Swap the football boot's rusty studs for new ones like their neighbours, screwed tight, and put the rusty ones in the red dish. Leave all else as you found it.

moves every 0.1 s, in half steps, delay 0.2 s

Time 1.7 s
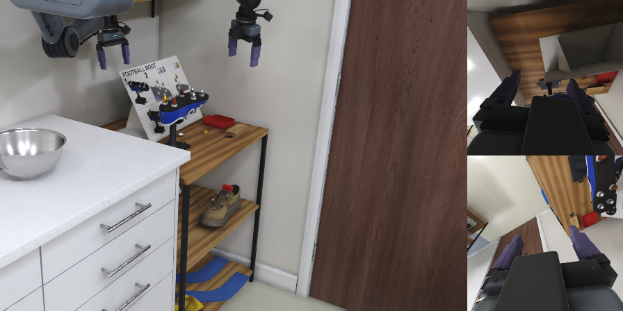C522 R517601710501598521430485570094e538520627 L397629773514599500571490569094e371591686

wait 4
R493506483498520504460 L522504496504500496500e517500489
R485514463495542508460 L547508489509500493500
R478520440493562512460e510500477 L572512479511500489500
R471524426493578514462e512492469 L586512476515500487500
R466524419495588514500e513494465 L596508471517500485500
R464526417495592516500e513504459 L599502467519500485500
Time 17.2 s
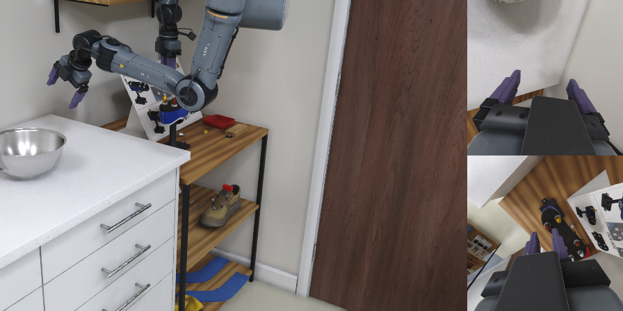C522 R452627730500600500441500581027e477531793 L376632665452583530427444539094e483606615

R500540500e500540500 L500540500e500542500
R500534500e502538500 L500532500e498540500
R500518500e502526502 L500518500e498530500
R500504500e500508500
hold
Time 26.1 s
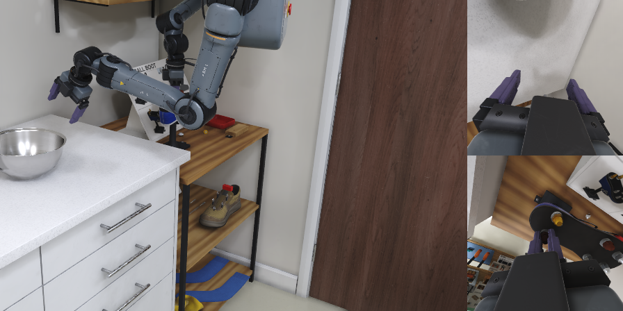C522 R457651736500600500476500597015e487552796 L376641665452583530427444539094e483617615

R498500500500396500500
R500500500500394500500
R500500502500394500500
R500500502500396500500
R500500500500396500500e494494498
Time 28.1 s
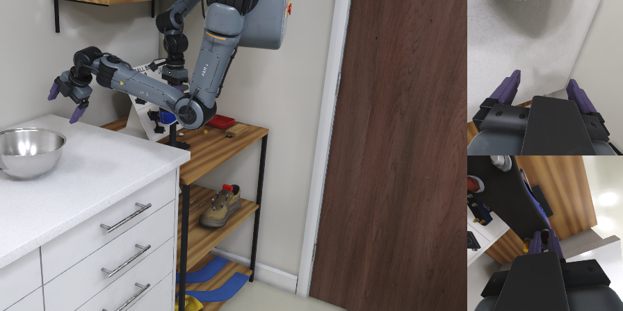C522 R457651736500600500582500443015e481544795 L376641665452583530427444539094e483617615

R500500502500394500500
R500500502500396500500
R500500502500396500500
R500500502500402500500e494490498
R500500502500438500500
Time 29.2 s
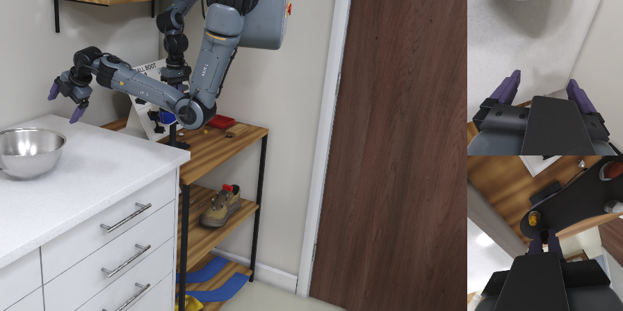C522 R457651736500600500571500570015e479541794 L376641665452583530427444539094e483617615

hold
hold
hold
hold
R500500498500510500500
R500500498500550500500
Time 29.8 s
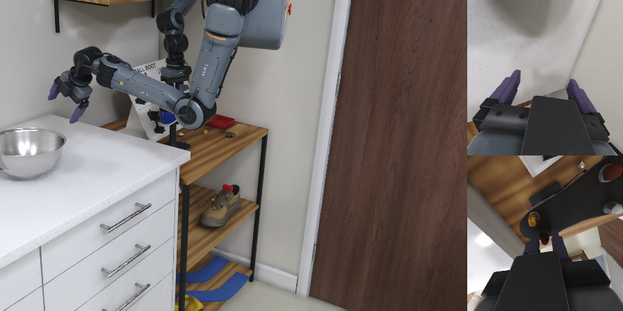C522 R457651736500600500571500570027e479541794 L376641665452583530427444539094e483617615

R500500500500592500500
R500500500500610500500e506508502
R500500500500614500500
R500500500500614500500
R500500500500614500500e504506500
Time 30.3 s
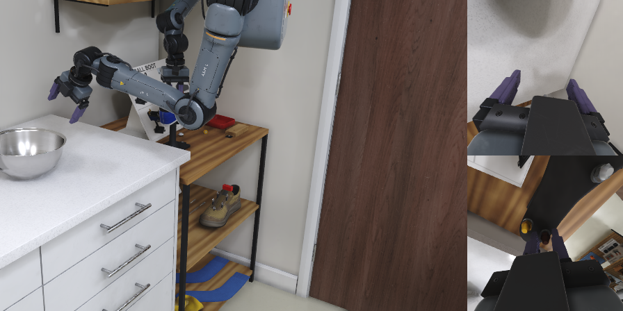C522 R457650736500600500600500509027e481543795 L376641665452583530427444539094e483617615

R500500500500614500500
R498498500500614500500
R500500500500614500500
R500500500500614500500e504506500
R500500502502614500500
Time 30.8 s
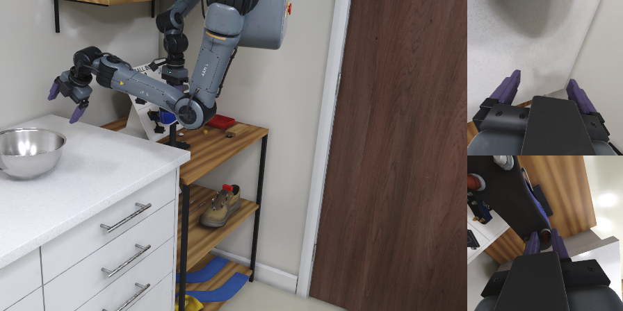C522 R457650736500600500554500416027e483546795 L376641665452583530427444539094e483617615

R500500500502614500500
R500500500500614500500
R500500500500614500500e504504502
R500500500500614500500
R498500498500614500500
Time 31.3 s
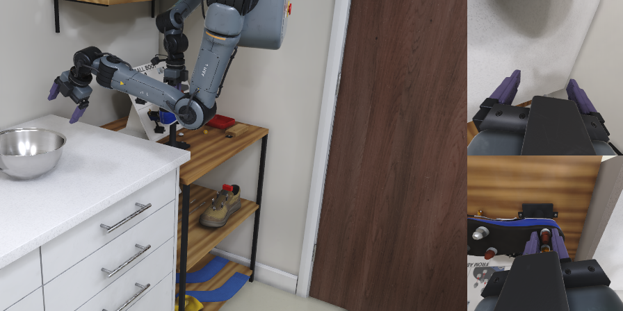C522 R457650736500600500450500413027e484547796 L376641665452583530427444539094e483617615

R500500500500614500500e504504502
R502500500500614500500
R500500500500614500500
R500502500500614500500
R500500500500614500500e502504500
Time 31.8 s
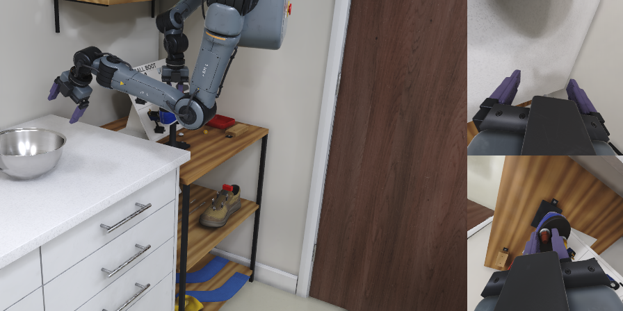C522 R457650736500600500400500504027e485549796 L376641665452583530427444539094e483617615

R500500500500614500500
R500500500500614500500 L500500500
R500500500500606500473e502504500
R500500500500566500500
R498500500500524500500
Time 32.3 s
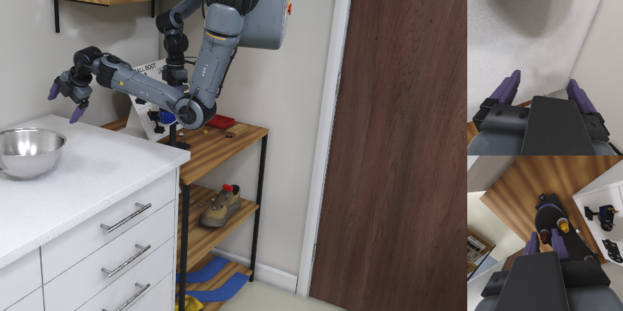C522 R457650736500600500457500590027e486551796 L376641665452583530427444539094e483617615

hold
hold
hold
R500500502500492500500
R500500502500454500500
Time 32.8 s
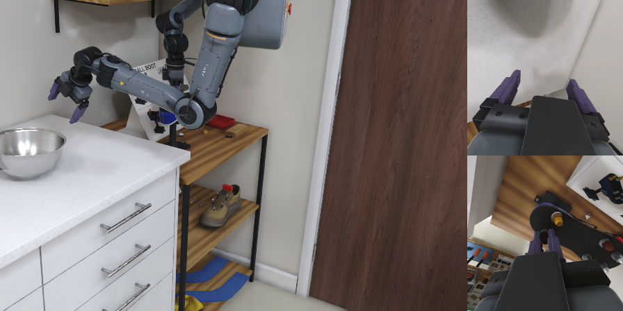C522 R457650736500600500476500597015e486551796 L376641665452583530427444539094e483617615

R500500502500414500500
R500500502500398500500e496492500
R500500502500396500500
R500500502500394500500
R500500502500394500500
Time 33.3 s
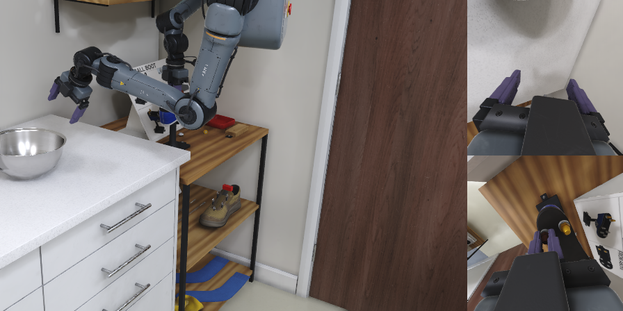C522 R457650736500600500417500555015e486550796 L376641665452583530427444539094e483617615

R500500502500394500500e492488497
R500500502500394500500
R500500502500394500500
R500500502502394500500
R500500502502394500500
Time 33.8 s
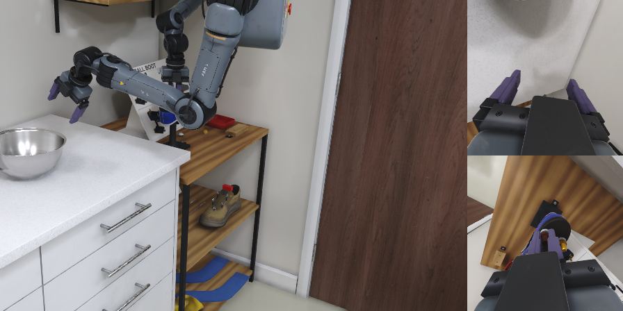C522 R457650736500600500409500459015e485548796 L376641665452583530427444539094e483617615

R500500502500394500500e494488500
R500500502500394500500
R500500502500394500500
R500500502500396500500
R498500502500396500500e492490497
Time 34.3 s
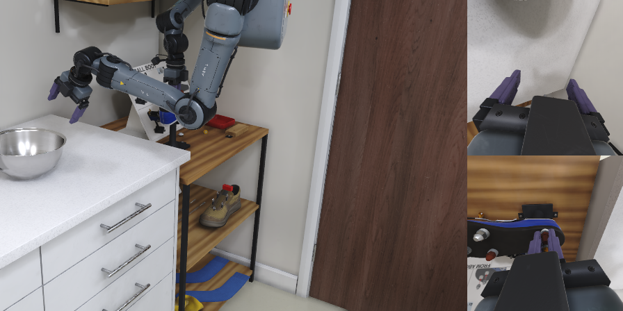C522 R457650736500600500487500401015e483546796 L376641665452583530427444539094e483617615

R498500502500394500500
R500500502500394502500
R500500502500394502500
R500500500500394500500e492490497
R500500500500394500500
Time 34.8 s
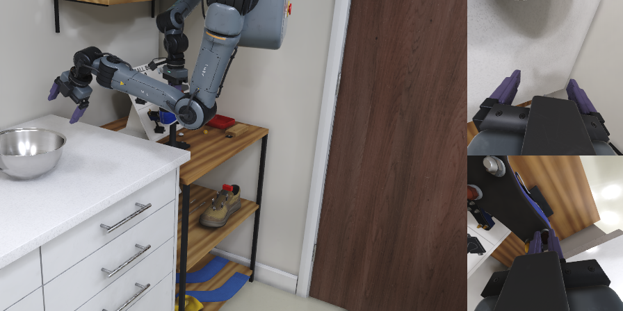C522 R457650736500600500576500436015e482545795 L376641665452583530427444539094e483617615

R500500500500394500500
R500500500500394500500e494490500
R500500500500394500500
R500500500500394500500
R500500500500402500500e492488497
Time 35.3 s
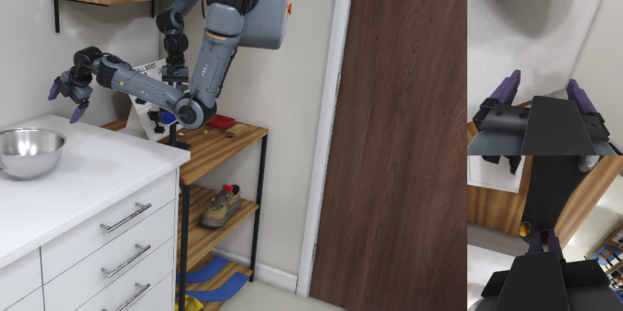C522 R457650736500600500595500531015e480542794 L376641665452583530427444539094e483617615

R500500500500440500500
R500500500500478500500
hold
hold
R500500500500500500512
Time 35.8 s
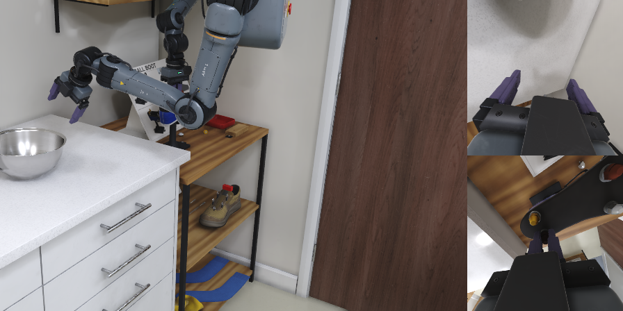C522 R457650736500600500570500571015e479541794 L376641665452583530427444539094e483617615

hold
hold
hold
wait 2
R500500500500508500500
R500500500500550500500
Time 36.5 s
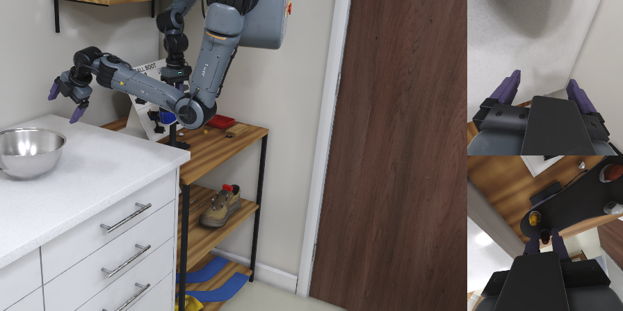C522 R457650736500600500570500571027e479541794 L376641665452583530427444539094e483617615

R500500500500592500500
R500500502500610500500
R500500502500614500500e506506502
R500500500500614500500
R500500498500614500500
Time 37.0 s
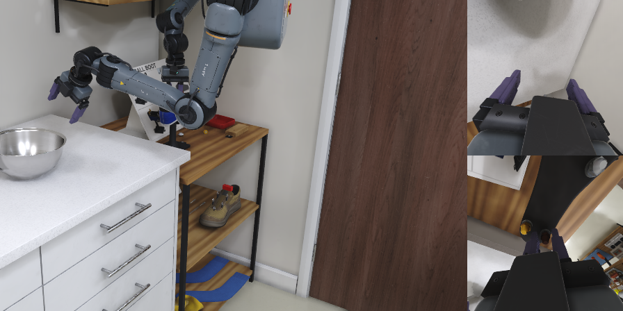C522 R457650736500600500600500499027e481543795 L376641665452583530427444539094e483617615

R500500500500614500500
R500500500500614500500e504506500
R500500500500614500500
R500500500500614500500
R500500500500614500500e504506500
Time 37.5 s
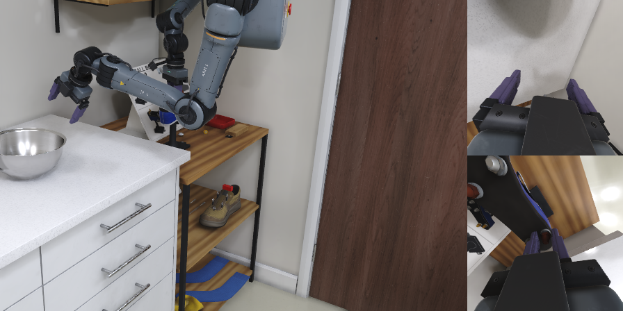C522 R457650736500600500545500411027e482545795 L376641665452583530427444539094e483617615

R500500500502614500500
R500500500502614500500
R500500500500614500500
R500500500500614500500e504504502
R500500500500614500500
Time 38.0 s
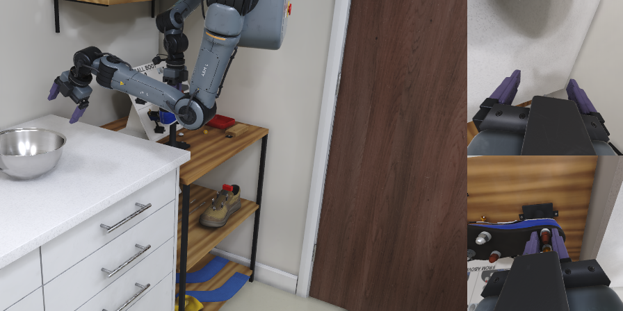C522 R457650736500600500442500419027e484548796 L376641665452583530427444539094e483617615

R498500500500614500500
R500500500500614500500e504506500
R500500500500614500500
R500500500500614500500
R500502500500614500500e502506500
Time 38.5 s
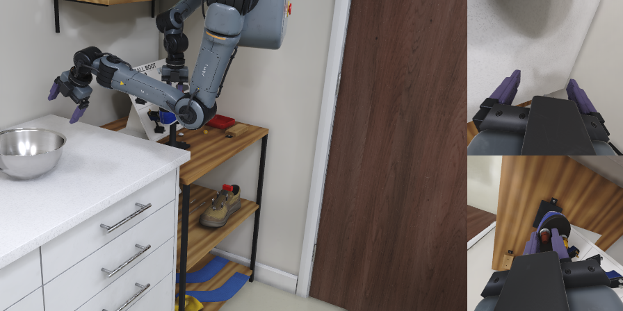C522 R457650736500600500401500514027e485549796 L376641665452583530427444539094e483617615

R500500500500614500500
R500500500500614500500
R500500500500608500473e502504500
R500500500500566500500
R498500500500522500500
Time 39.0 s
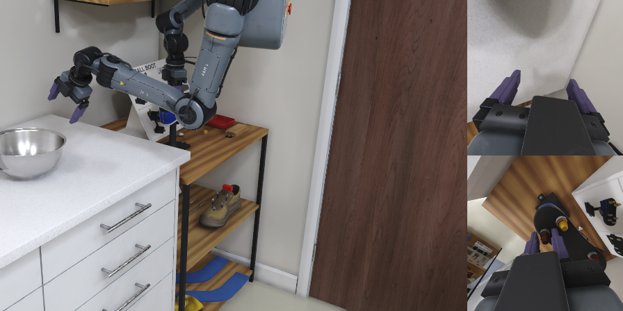C522 R457650736500600500465500594027e486551796 L376641665452583530427444539094e483617615

R500500500
hold
hold
R500500502500492500500
R500500502500452500500
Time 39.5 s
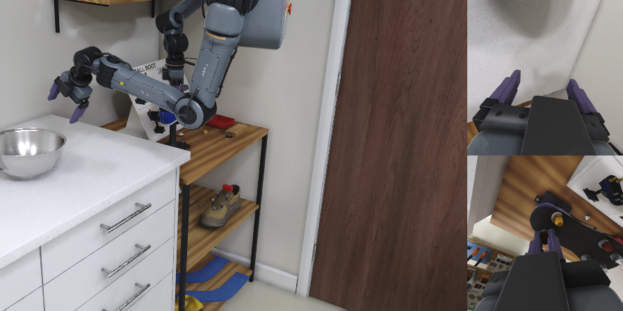C522 R457650736500600500474500597015e486551796 L376641665452583530427444539094e483617615

R500500502500408500500
R500500502500390500500e496492500
R500500502500386500500
R500500502500386500500
R500500502500386500500e494490500
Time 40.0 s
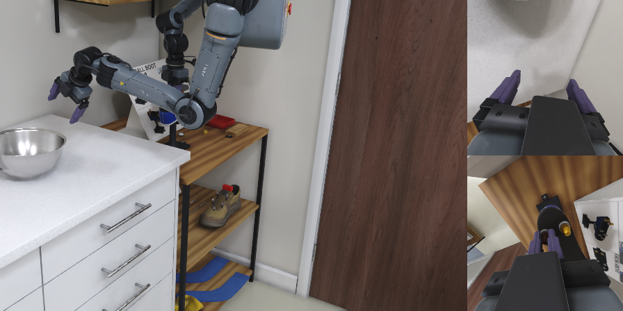C522 R457650735500600500413500549015e486550796 L376641665452583530427444539094e483617615

R500500502500386500500
R500500502502386500500
R500498502500386500500
R500498502500386500500e496490500
R498500502500386502500
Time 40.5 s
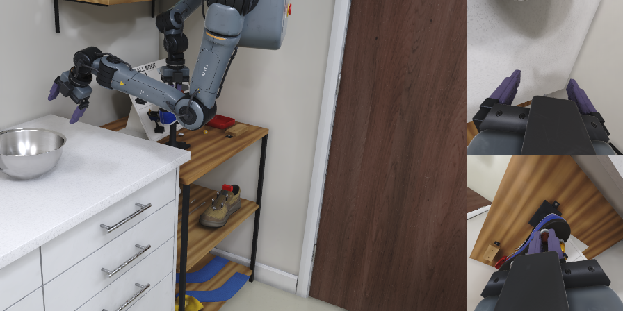C522 R457650735500600500416500445015e484548796 L376641665452583530427444539094e483617615

R498500502500386500500
R498500502500386500500e492490497
R498500502500384502500
R498500502500384502500
R498498502500386500500e492488497
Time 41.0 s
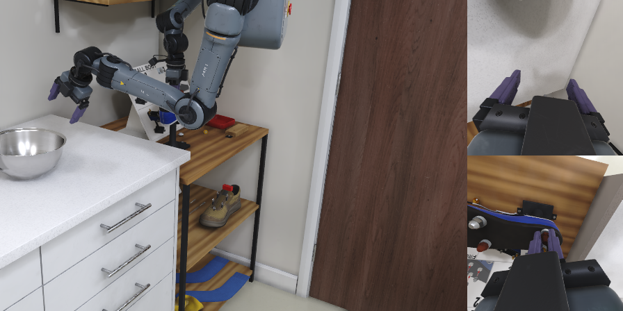C522 R458650736500600500510500400015e483546795 L376641665452583530427444539094e483617615

R498500500500386500500
R498500500500386502500
R498500500500386502500
R498500500500386500500e490486497
R498500500500386500500
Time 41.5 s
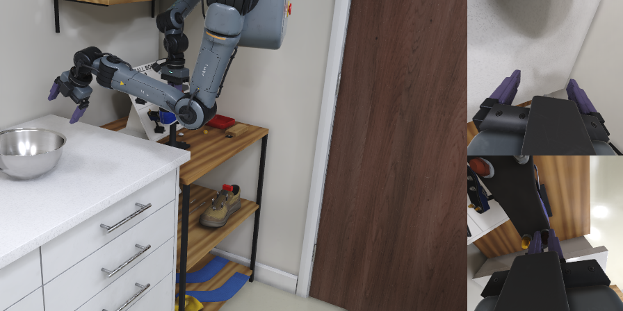C522 R457650736500600500593500463015e482544795 L376641665452583530427444539094e483617615

R500498500500386500500
R500498500500386500500
R500498500500392500500
R500500500500434500500
R500500500500478500500
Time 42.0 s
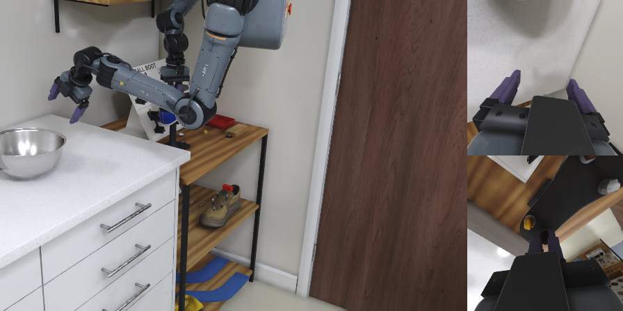C522 R457650736500600500577500563015e480542794 L376641665452583530427444539094e483617615

hold
hold
R500500500500500500512
hold
hold
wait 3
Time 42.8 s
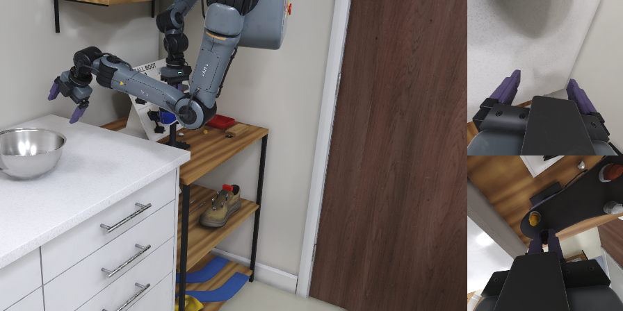C522 R457650736500600500571500571022e480541794 L376641665452583530427444539094e483617615

R500500500500508500500e498494502
R500500500500548500500e500498502
R500500500500590500500
R502500500500610500500
R500500500500614500500e504506502
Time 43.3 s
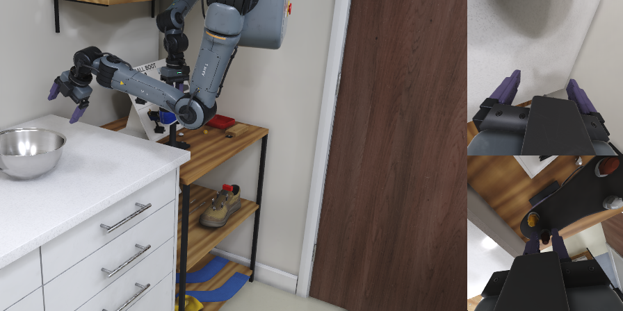C522 R457650736500600500586500551027e480542794 L376641665452583530427444539094e483617615

R500500500500614500500
R498498500500614500500
R500500500500614500500
R500500500500614500500e506504504
R500500500500614500500
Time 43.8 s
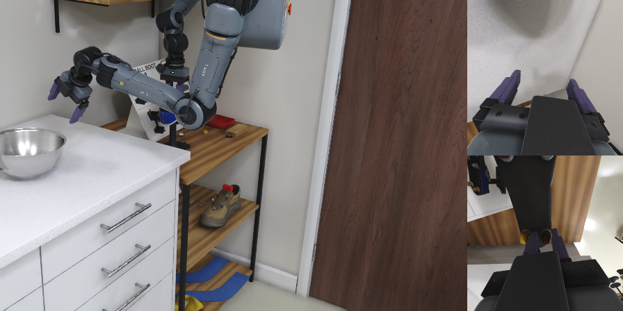C522 R457650736500600500585500447027e482544795 L376641665452583530427444539094e483617615

R500500500500614500500
R502502500500614500500
R500500500500616500500e504506500
R498500500500614500500
R498500500502614500500
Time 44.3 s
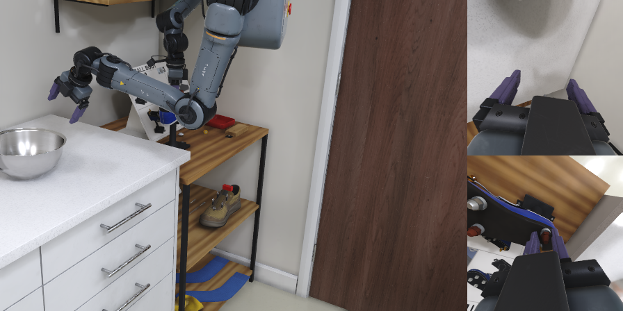C522 R458650736500600500492500400027e484546796 L376641665452583530427444539094e483617615

R500500500502614500500e500506500
R500500500500614500500
R500500500500614500500
R502500500500614500500e502504500
R500500500500614500500
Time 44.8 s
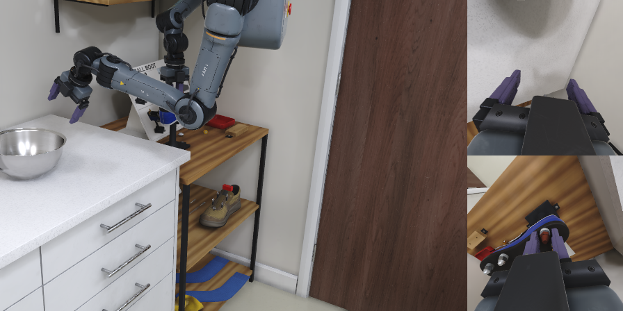C522 R457650736500600500408500461027e485549796 L376641665452583530427444539094e483617615

R500500500500614500500
R500500500500614500500
R500500500500614500500e502504500
R500500500500614500500
R500500500500606500473
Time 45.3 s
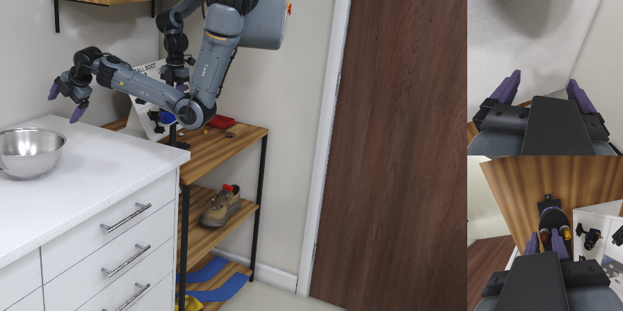C522 R457650736500600500423500564027e486550796 L376641665452583530427444539094e483617615

R500500500500566500500
R500500500500522500500
hold
R500500502500500500500
hold
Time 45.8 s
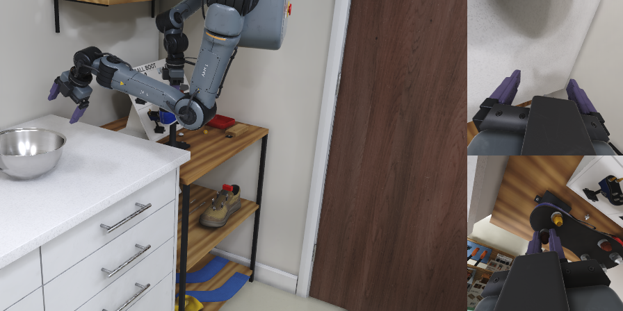C522 R457650736500600500474500597015e486551796 L376641665452583530427444539094e483617615

R500500502500492500500
R500500502500456500500e496494498
R500500502500416500500
R500500502500398500500
R500500502500394500500e496492500
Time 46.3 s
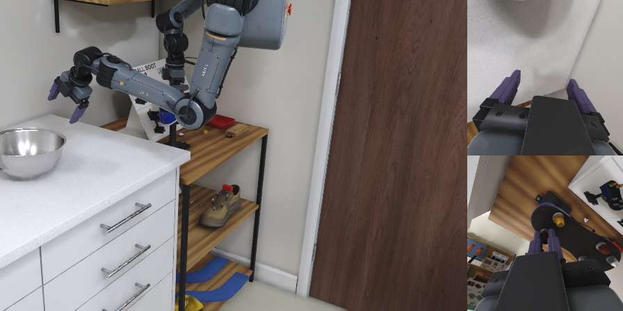C522 R457650736500600500453500588015e486550796 L376641665452583530427444539094e483617615

R500500502500392500500
R500500502500392500500
R500500502500394500500e494492498
R500500502500394500500
R500500502500392500500
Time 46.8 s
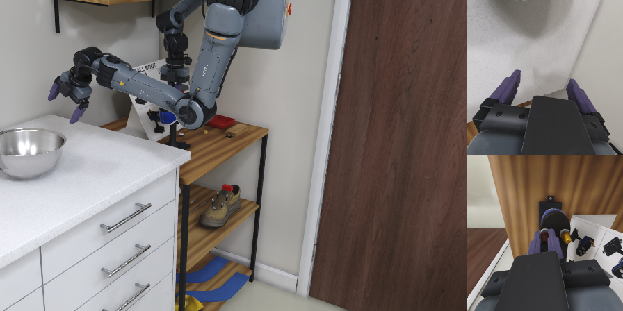C522 R457650736500600500400500508015e485549796 L376641665452583530427444539094e483617615

R500500502500392500500
R500500502500394500500e492492495
R500500502500394500500
R500500502500392500500
R500500502500394500500e494490500
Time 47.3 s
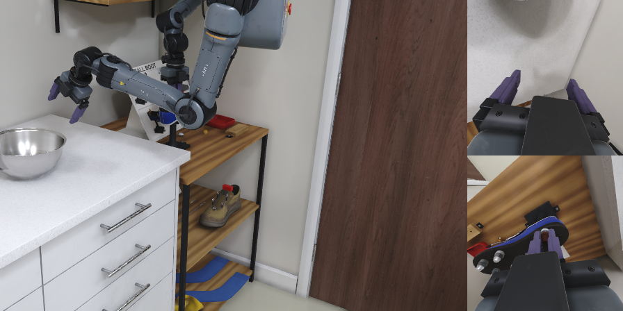C522 R457650736500600500440500420015e484547796 L376641665452583530427444539094e483617615

R498500502500394500500
R498500502500394502500
R498500502500394502500
R500500502500394500500e492488497
R500500502500394500500
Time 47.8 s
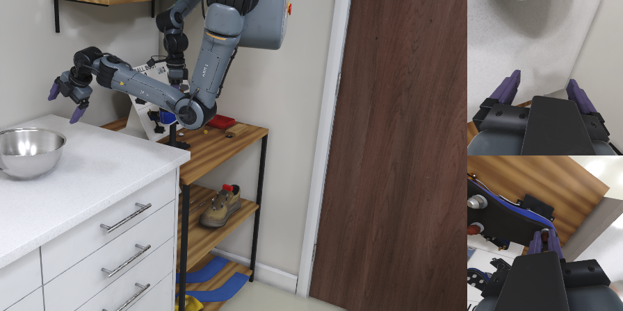C522 R457650736500600500536500407015e483545795 L376641665452583530427444539094e483617615

R498500500500394500500
R498500500500394500500
R500500500500394502500e494490496
R500500500500394500500
R500500500500394500500
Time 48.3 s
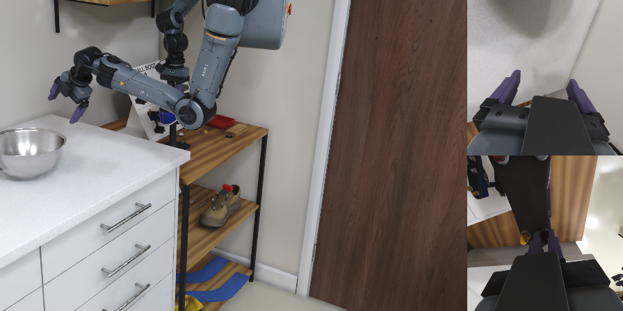C522 R457650736500600500598500481015e481543795 L376641665452583530427444539094e483617615

R500500500500396500500
R500500500500402500500e492488497
R500496500500440500500
R500492500500480500500
R500494500
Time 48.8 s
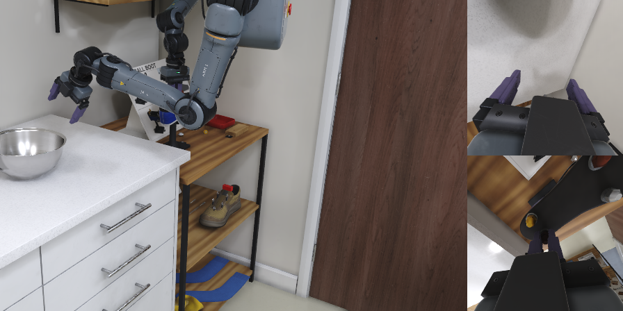C522 R457650736500600500573500568015e479540794 L376641665452583530427444539094e483618615

hold
hold
Re508512503
Re516522507
Re522532508
